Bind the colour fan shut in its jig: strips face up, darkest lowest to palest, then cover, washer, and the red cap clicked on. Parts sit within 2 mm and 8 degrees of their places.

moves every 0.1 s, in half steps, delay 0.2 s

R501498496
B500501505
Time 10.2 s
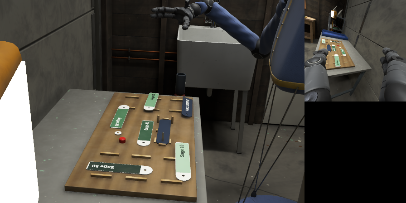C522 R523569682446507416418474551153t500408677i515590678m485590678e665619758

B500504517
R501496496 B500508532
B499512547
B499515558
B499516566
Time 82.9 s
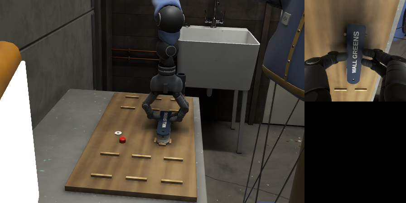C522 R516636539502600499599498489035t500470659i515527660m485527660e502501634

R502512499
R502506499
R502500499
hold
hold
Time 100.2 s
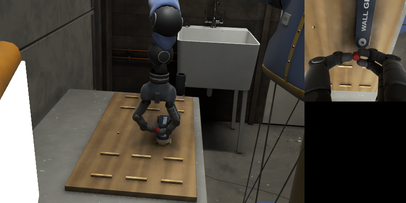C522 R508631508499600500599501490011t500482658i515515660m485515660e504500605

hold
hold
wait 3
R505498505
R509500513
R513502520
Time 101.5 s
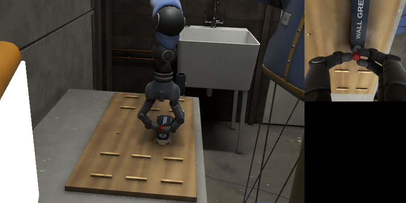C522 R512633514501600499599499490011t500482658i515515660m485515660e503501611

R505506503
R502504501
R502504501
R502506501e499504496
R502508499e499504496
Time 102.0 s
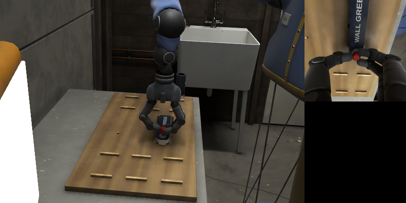C522 R513635515501600499599499490011t500482658i515515660m485515660e502503613

R502508499
R502506499
R501502498
hold
hold
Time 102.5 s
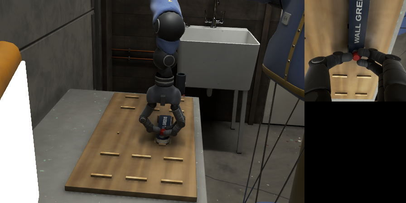C522 R513637516501600500599499490011t500482658i515515660m485515660e502503612

Rt500503499
hold
Ri500497498m500496498
Rt500501500i500499500m500499500
Rt500499500i500501500m500501500
Rt500498500i500502500m500502500
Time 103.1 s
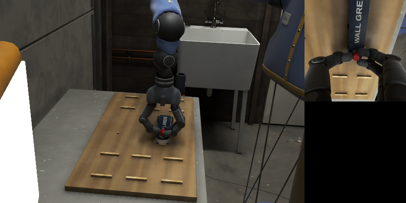C522 R513637516501600499599499490011t500482658i515515660m485515660e502504612

Rt500497500i500503500m500504500
Ri500503500
hold
Ri500502500
Rm500501500
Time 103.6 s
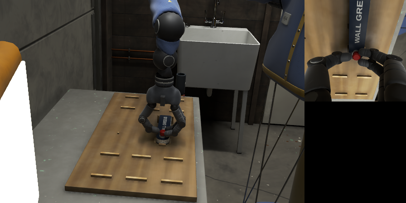C522 R513637516501600499599499490017t500479659i515518660m485519660e502504612

R502494499
R503490497
R503490497501500502500
R503492497
hold
hold
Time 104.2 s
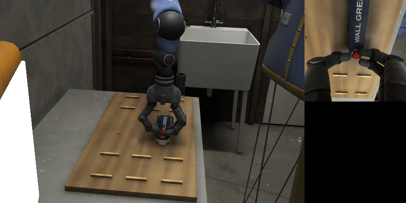C522 R513636515500600500599500490020t500478659i515520660m485520660e502503612

Rt500505500i500496500m500496500
Ri500495500m500495500
Rt500505500i500495500m500495500
Rt500504500i500495500m500495500
Ri500499500m500495500
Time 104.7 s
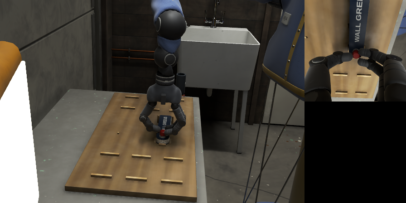C522 R513635515500600500599500490012t500482659i515517660m485517660e502502611

Rt500498500i500500499m500495500
Rm500495500
Rt500500499i500499499m500498499
Rt500506497i500495498m500497498
Rt500510495i500492496m500495496
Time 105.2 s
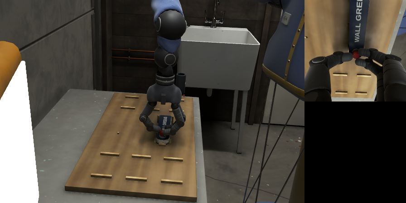C522 R513635515500600500599500490009t500482659i515516660m485510660e502502611

Rt500509495i500491496m500495496
R502502499t500511494i500489494m500494497
R502508499t500512493i500487493
R502512499t500513492i500486492m500494497
R502518499t500515491i500485492m500493497
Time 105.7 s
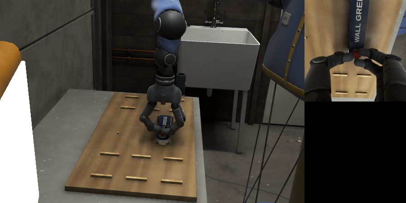C522 R513636515500600500599500490005t500485658i515516660m485507658e502502611

R502520499t500516490i500483490
R502522499t500516490i500483491m500495498
R504524499t500517490i500482491m500496499
R504524499
hold
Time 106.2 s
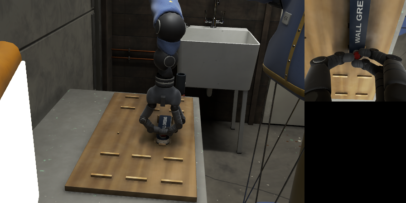C522 R513637515500600500599500490001t500486656i515518661m485501652e502504611

hold
R504514499
R504506499
R504498499
R504492499
R506490500
R507490498t500516490i500479488m500495498
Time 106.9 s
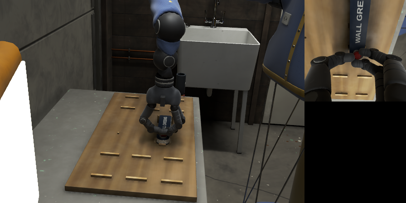C522 R512637515500600500599500490000t500487657i515518662m485501653e502504611

R505492497i500483491m500494498
Rt500513493i500492498m500492498
Rt500511494i500494499m500493499
Rt500512493i500494498m500492498
Rt500513491i500493496m500492496
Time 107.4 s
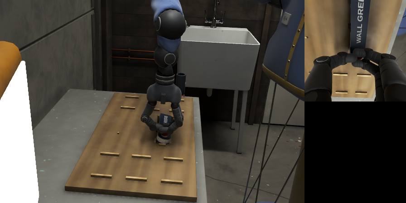C522 R513635515500600500599500490000t500493655i515503655m485501655e502503612

Rt500514490i500491496m500490496
hold
Rt500514490
Rt500515490
Rm500490495
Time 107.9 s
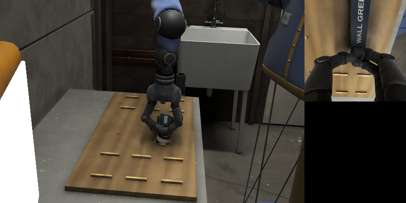C522 R513635515500600500599500490000t500493657i515502656m485501656e502502612

hold
Ri500491495
hold
Ri500492495m500490495
R504498499t500508493i500499498m500498498
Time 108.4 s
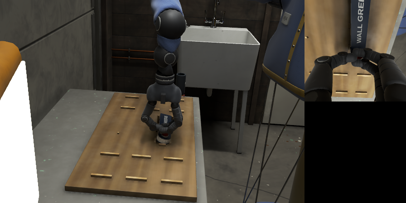C522 R513635515500600500599500490000t500493657i515502657m485501656e502502612

R504496499t500493500i500511502m500512502
R502494499t500483502i500514502m500517503
Rt500482503i500515503
R502496499t500488501i500517503m500518504
Ri500515503m500517504
Ri500512503m500516504
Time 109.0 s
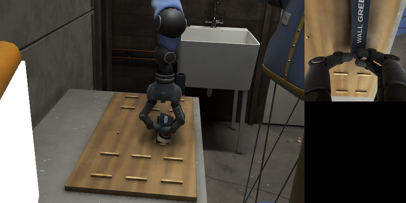C522 R513634515500600500599500490011t500479659i515513658m485512657e502502612

Ri500509502m500512503
hold
Ri500503502m500505503
Ri500501502m500502503
Ri500500502m500501503
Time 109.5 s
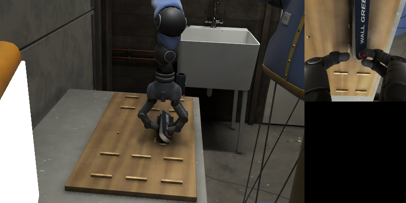C522 R513633515500600500599500490032t500474658i515528659m485529659e502502612

R501506498i500499502m500499502
R496506499i500498502m500498501
R492506500i500498502m500497501e501500498
R487506501m500497500
R487506501i500499501m500496499
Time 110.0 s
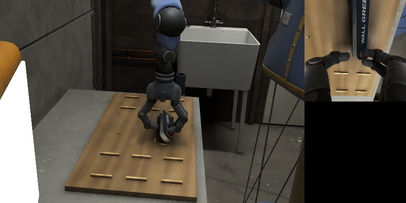C522 R512633515501600500599499490031t500474658i515526660m485529661e502502612

R487502501i500498500m500497499
R489504501m500497499
R489504501m500497499
R490504499
R492504500
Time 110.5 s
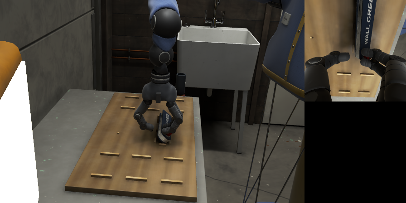C522 R509634516500600500599500490028t500475658i515524661m485525660e502501612

R494502500i500498499
R494500500m500500501
R496496501m500501501
R498490499
R502486499i500499500
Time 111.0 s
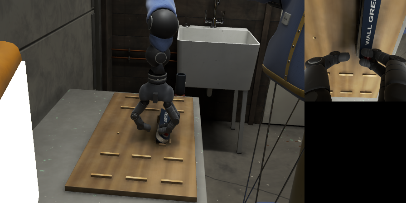C522 R507635516501600500599499490026t500475658i515524660m485522659e502502613

R505484497m500501500
R511488497i500501500
R517492498
R523496498
R526498497
